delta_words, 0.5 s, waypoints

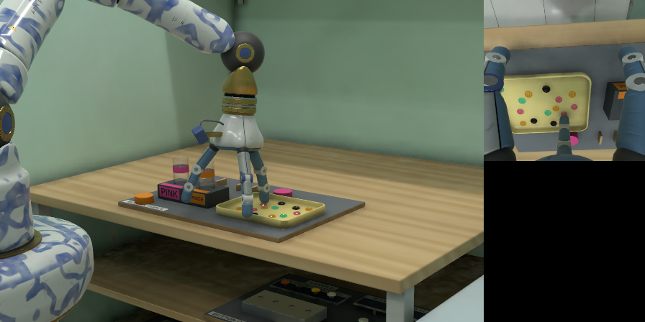R -25 366 1338, -9 99 -9, -30 6 95, 142, tips 0 -82 147, 71 41 147, -71 41 146. Base. Camera 406, -1 22 98, 100 3 0

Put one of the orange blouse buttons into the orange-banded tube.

R right 34 up 10 near 6 cw 11 tipright 7t500501500i500500500m500499501
